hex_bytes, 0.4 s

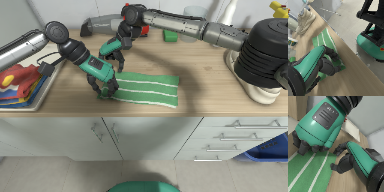R -122 375 419, 0 100 -2, -99 0 11, 35, tips 14 22 124, 23 72 125, 6 72 125, -10 40 66, -22 39 60. L -145 386 312, -12 99 3, -98 -13 12, 21, tips 15 -29 125, 24 -65 125, 7 -65 126, -10 -41 65, -21 -40 59. Base. Head 0 46. Camera 1292, 0 80 60, 100 0 0

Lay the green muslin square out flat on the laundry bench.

800800800800800800A278008008008008008008008008008008008008008008007FF80D7E28417FA7F5A3F7FE83F8008007C38018007C480180080E8047FF80F80E800800800800800
